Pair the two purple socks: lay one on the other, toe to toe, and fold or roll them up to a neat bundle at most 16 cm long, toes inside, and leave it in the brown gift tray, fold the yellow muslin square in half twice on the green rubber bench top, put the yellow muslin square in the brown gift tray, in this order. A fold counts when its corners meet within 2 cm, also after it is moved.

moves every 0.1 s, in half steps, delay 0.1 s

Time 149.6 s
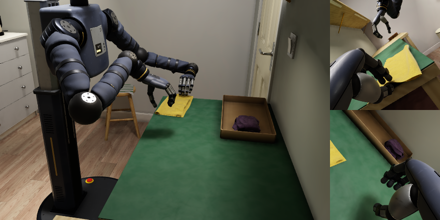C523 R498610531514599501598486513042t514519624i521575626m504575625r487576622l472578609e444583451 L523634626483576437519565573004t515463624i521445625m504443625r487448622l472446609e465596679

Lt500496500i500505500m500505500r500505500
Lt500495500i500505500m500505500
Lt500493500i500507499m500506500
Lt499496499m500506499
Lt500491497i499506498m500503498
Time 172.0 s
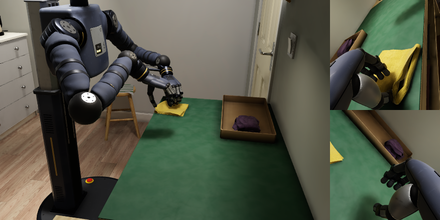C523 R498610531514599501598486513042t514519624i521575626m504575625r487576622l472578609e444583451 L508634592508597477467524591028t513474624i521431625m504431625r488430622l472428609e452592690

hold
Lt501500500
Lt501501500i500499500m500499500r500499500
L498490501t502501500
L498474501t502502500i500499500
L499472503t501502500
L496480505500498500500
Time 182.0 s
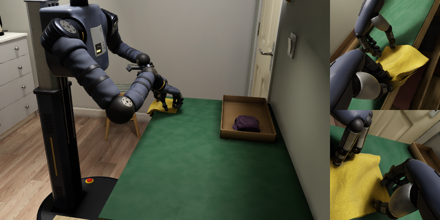C523 R508634579511599508579486560030t515524625i521569625m504570625r487570621l472572609e464597481 L493633603515597481439524575000t515461625i520446627m504452626r488453622l472451610e429586697

R506502498
R511502498
R515502498t499500499
R516502499
R516502499
R513502499t499501500
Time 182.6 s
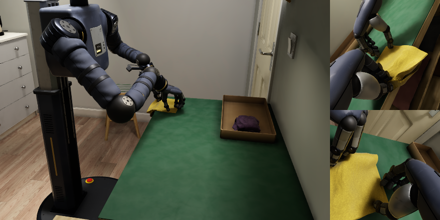C523 R510634579511599508579486560031t516524624i521569625m504570625r487570621l472572609e465596482 L493633603515597481439524575000t515461625i520446627m504452626r488453622l472451610e429586697

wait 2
R502502499
hold
R502498499t499501500
R502482499
R501464497
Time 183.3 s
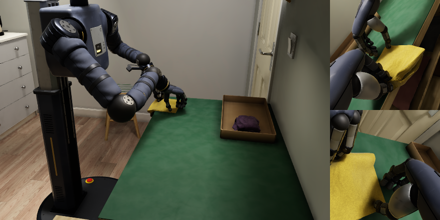C523 R512633578511599508579487560030t515524624i521569625m504570625r487570621l472572609e465596482 L493633603515597481439524575000t515461625i520446627m504452626r488453622l472451610e429586697

R497456495e512480490
R493456485e510476482 L500500500
R485456465t500499500e496476464
R479458445e485476446
R474462433e474474436
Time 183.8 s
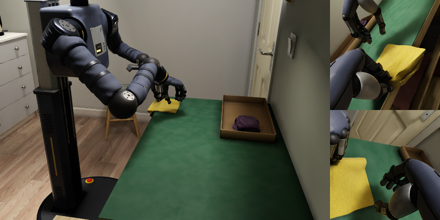C523 R510622573511599508579486560030t515524624i521569625m504570625r487570621l472572609e467591478 L493633603515597481439524575000t515461625i520446627m504452626r488453622l472451610e429586697

R472468430500500500500t501498500i500502500m500502500r500502500l500502500e467474433
R472474430500502500500e460472433
R473480427t500496500i500505500m500504500r500504500l500504500
R473482425500504500500
R474486426500504500500
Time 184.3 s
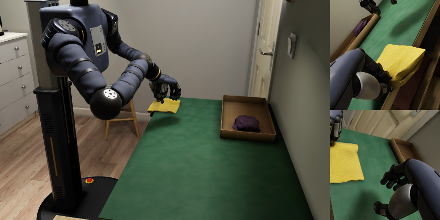C523 R503614554512599509580486559037t515521624i521573625m504573625r487574622l472575609e457583460 L493633603515597481439524575000t515461625i520446627m504452626r488453622l472451610e429586697

R483494454l500501500
R495498484
hold
R501500502498502501500
hold
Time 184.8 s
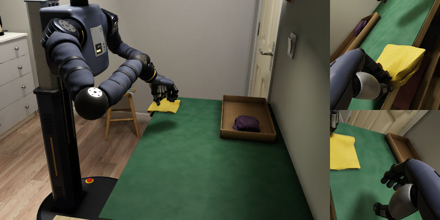C523 R500613546512599508581486557040t515520624i521574625m504574625r487575622l472577609e449580451 L493633603515597481439524575000t515461625i520446627m504452626r488453622l472451610e429586697

R500500500500500500500
hold
hold
R513506539500498500500t500502500i500498500m500498500r500498500l500498500 Lt502477491
R525512577500496500500t500504500i500499500m500499500r500497500l500497500 L500498500t502482494i500511496m501503498r500498500l500498500
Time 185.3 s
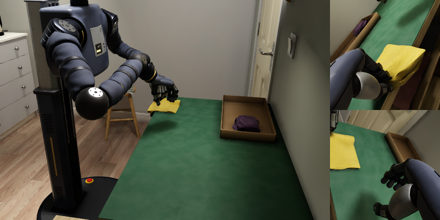C523 R500613546512599508581486557040t515520624i521574625m504574625r487575622l472577609e449580452 L493633603515597481439524575000t515461625i520446627m504452626r488453622l472451610e429586697

R528516589500496500500t500503500i500498500m500498500 Lt501497497i500500498m500493499r500494499l499488501
R527518583500496500500t500502500m500499500r500498500l500498500e557524571 L501498502t500499499i500501499m500495499r500493500l500494500
R522522571t501506499i500496500m500498500 Lt499509500i499492499m500488500r500488501l501488499
R520522561t500499500i500501500m500501500r500498500l500498500 L499494498t500505500i500497499m500492501r500494500l501496499
R517528556t500503500i500499500m500499500r500499500l500499500 L500486500t500512499i500489498m500488500r500489500l500494500
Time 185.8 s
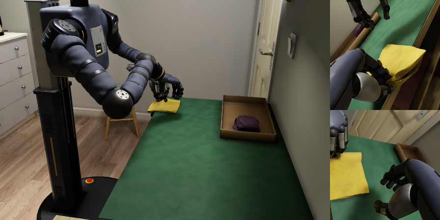C523 R507618568511599508579486560031t515525624i521571625m504571625r487571621l472573609e464587470 L493633603515597481439524575008t515465625i521442626m504443625r488442622l472440609e429586698

R516534551t500499500i500498500m500498500r500499500 L500476504t500503500i500497500m500497500r500497500l500497500e500490504
R512538545t500502500i500498500m500499500 L499472506t500509500i500491500m500492500r500490500l500491500e503486508
R509538537t500506499i500497500m500499500 L498472504t500504500i500496501m500496500r500495500
R506524520t500500501i500500501 L498474504t500508500i500492500m500491500r500491500l500490500
Rt500503500i500498500m500498500 L499480503r500494500
